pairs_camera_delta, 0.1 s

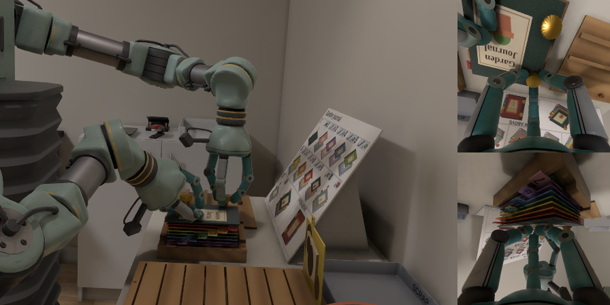R -64 107 936, 52 49 70, -42 -57 71, 6, tips 0 -11 146, 9 6 147, -10 5 146. L -8 90 1022, -8 98 17, -73 -17 66, 22, tips 0 19 147, 17 -9 147, -16 -10 147. Base. Camera 1168, 6 -98 -18

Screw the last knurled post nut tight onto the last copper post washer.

R: position x=+0 y=+2 z=+0 rotation rx=-0.2 ry=+0.0 rz=+0.2 grip=+4 thumb thumb_x=+0 thumb_y=-5 thumb_z=+2 index index_x=+0 index_y=+0 index_z=+0 middle middle_x=+0 middle_y=+0 middle_z=+0 | L: position x=+0 y=+1 z=+0 rotation rx=+0.7 ry=-11.3 rz=-2.0 grip=-17 thumb thumb_x=+0 thumb_y=-13 thumb_z=-7 index index_x=-17 index_y=+9 index_z=-10 middle middle_x=+15 middle_y=+10 middle_z=-10 | base forward=+0 left=+0 turn_left=+0.0
